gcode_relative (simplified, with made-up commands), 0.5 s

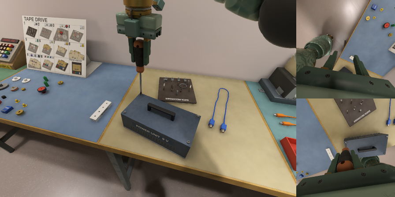R 578 26 1073, 1 1 -100, -44 -90 -2, 32. L 439 362 1123, -1 -1 -100, 100 0 -1, 50. Base. Head 0 43. Camera 204 0 1253, 73 0 -68, 0 -100 0

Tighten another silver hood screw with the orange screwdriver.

T1 G91 G1 X-1.5 Y-0.7 Z-0.1 A0.1 B0.6 C-58.0 S0.0
